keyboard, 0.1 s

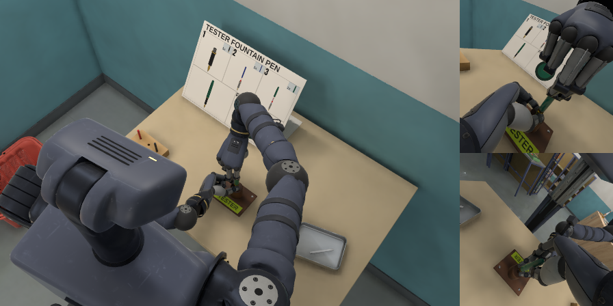R 19 1134 638, 1 100 0, -41 0 -91, 8, tips 14 36 124, 23 58 125, 6 58 125, -10 40 60, -21 40 54. L 13 1211 636, 84 50 23, 26 0 -96, 0, tips 15 -36 124, 16 -55 126, 6 -45 62, -11 -43 55, -22 -42 50. Base. Camera 1274, 0 85 53, 100 0 0

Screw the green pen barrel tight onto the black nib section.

R> e12 x8 thumb 0 1 0 ring 0 0 -1 little 0 1 -2
